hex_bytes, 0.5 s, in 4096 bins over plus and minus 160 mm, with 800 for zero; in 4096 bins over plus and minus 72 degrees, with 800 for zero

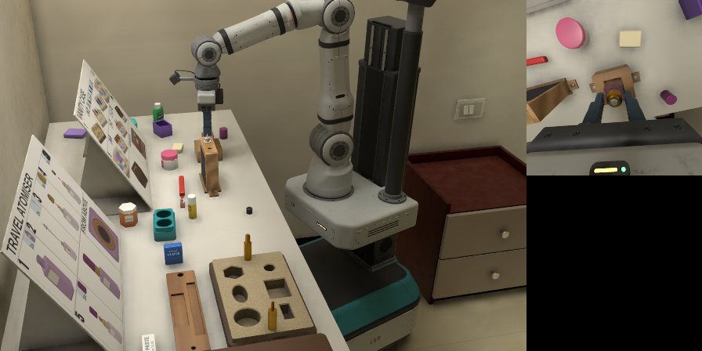R -151 675 1565, -1 100 0, -6 0 100, 35. Camera 763, 0 47 88, 100 -1 0

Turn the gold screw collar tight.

8018018047FE800855FFF
